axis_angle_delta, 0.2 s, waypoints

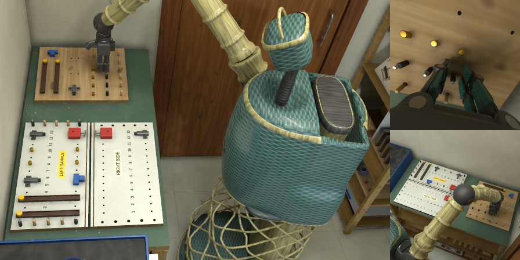R 722 -496 47, 1 0 -100, 17 -99 0, 29. Base. Camera 479 1203 1472, -9 -69 -72, -99 -1 14

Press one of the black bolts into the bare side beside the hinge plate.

position: 0.0 0.0 0.0
base: 0.0 0.0 0.0
